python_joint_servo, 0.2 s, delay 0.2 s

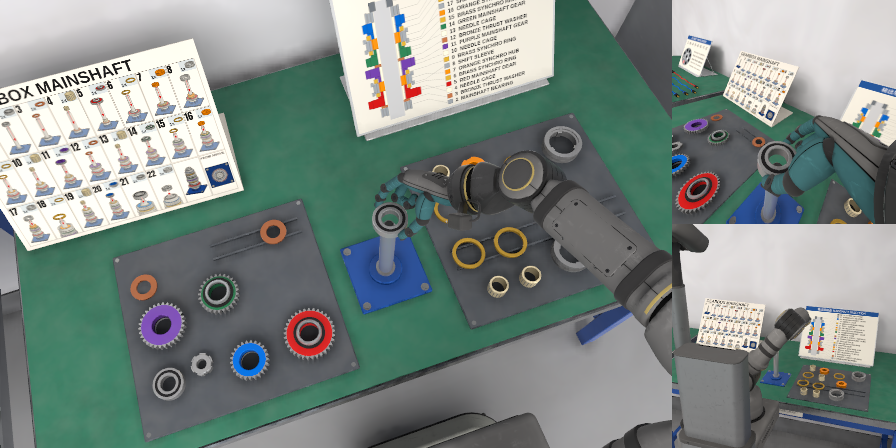R joints 86 37 82 110 12 42 -25, 475 12 220, -15 56 -81, 97 26 0, 29, tips 13 13 104, 13 72 105, 5 38 53. Torso joints 509. Base. Camera 151 165 983, 41 -9 -91, -31 -95 -5
arm.servo_j([1.507, 0.649, 1.425, 1.913, 0.210, 0.728, -0.430])
arm.gripper.move(0.029)
arm.move_thumb(0.013, 0.013, 0.104)
arm.move_index(0.013, 0.072, 0.105)
arm.move_middle(0.005, 0.038, 0.053)
torso.move(0.509)
base.move(0.000, 0.000, 0.000)

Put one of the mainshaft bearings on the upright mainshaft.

arm.servo_j([1.461, 0.697, 1.364, 1.942, 0.186, 0.665, -0.463])
arm.gripper.move(0.014)
arm.move_thumb(0.014, 0.029, 0.101)
arm.move_index(0.014, 0.056, 0.104)
